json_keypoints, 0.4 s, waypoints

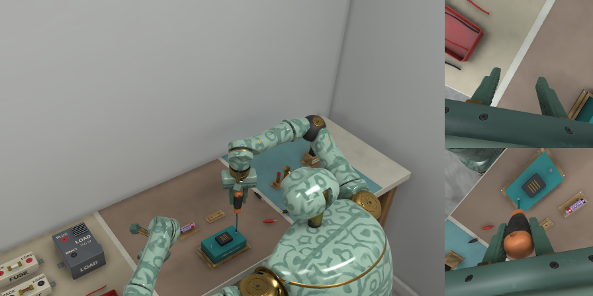R 442 -39 220, 0 0 -100, 61 79 0, 33. L 489 303 135, 34 5 -94, 16 -99 0, 55. Base. Camera -365 853 1373, 56 -56 -61, -70 -72 2
{"right": {"points": [441.4, -38.9, 340.1, 425.6, -60.5, 220.2, 457.6, -18.5, 220.0]}, "left": {"points": [448.3, 297.2, 247.9, 495.4, 265.9, 135.4, 483.6, 340.4, 135.1]}, "base": [0.0, 0.0, 0.000]}

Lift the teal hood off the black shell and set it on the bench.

{"right": {"points": [442.0, -40.3, 339.3, 431.6, -40.9, 219.4, 451.6, -40.7, 219.3]}, "left": {"points": [448.7, 297.0, 247.4, 495.7, 265.7, 135.0, 483.9, 340.2, 134.6]}, "base": [-0.3, 0.5, 0.001]}
